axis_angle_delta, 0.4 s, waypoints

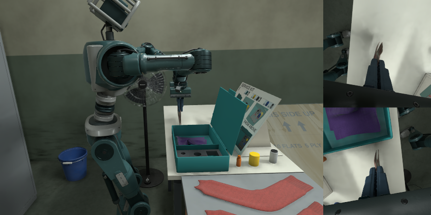R 375 -29 966, 1 2 -100, -97 26 0, 2. L 439 175 965, 1 -1 -100, 96 -28 1, 3. Base. Camera -21 -1085 1309, 25 93 -28, 96 -27 -3

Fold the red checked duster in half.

right position: -5.9 1.4 0.8; rotation: -0.64 0.63 0.43 0.6; gripper: 0.3
left position: -5.8 1.7 0.9; rotation: 0.66 0.75 -0.03 0.7; gripper: 0.3
base: 0.0 0.0 0.0
